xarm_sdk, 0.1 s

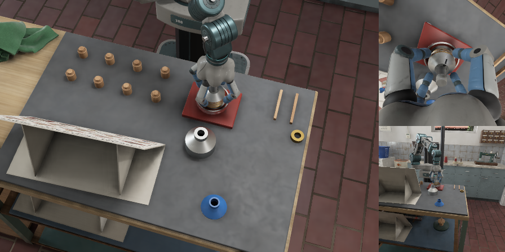R 435 160 96, 0 0 -100, 36 93 0, 71, tips 0 -46 157, 46 0 157, 0 44 157, -45 0 157. Base. Camera 1201 278 1238, -48 -12 -87, -25 97 0
arm.set_servo_cartesian([435.1, 159.6, 96.0, -179.7, 0.0, 159.0])
arm.set_gripper_position(378)
arm.move_thumb(0.0, -45.8, 156.9)
arm.move_index(45.5, 0.0, 156.9)
arm.move_middle(0.0, 44.5, 157.4)
arm.move_ring(-45.3, 0.0, 157.1)
base.move(0.0, 0.0, 0.0)

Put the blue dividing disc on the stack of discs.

arm.set_servo_cartesian([435.1, 159.5, 96.0, -179.7, 0.0, 159.0])
arm.set_gripper_position(401)
arm.move_thumb(0.0, -46.3, 156.9)
arm.move_index(46.4, 0.0, 156.8)
arm.move_middle(0.0, 47.8, 157.4)
arm.move_ring(-47.3, 0.0, 157.1)
base.move(0.1, 0.0, 0.0)
